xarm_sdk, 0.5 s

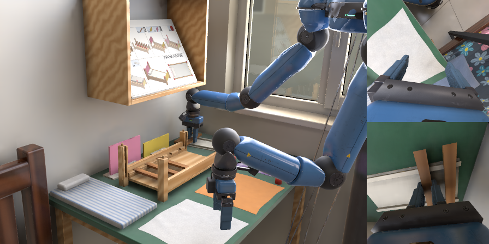R 462 -618 760, 0 0 -100, 84 -54 0, 21. L 486 219 831, 0 0 -100, 0 100 0, 94. Base. Camera 706 1154 1399, -11 -95 -29, -99 10 2
right.set_servo_cartesian([462.3, -618.4, 760.4, -179.7, -0.1, 57.5])
right.set_gripper_position(194)
left.set_servo_cartesian([486.1, 218.9, 830.8, 180.0, 0.0, -180.0])
left.set_gripper_position(850)
base.move(0.0, 0.0, 0.0)

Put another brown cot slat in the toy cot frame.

right.set_servo_cartesian([437.4, -603.8, 795.2, -183.1, 0.8, 59.7])
right.set_gripper_position(171)
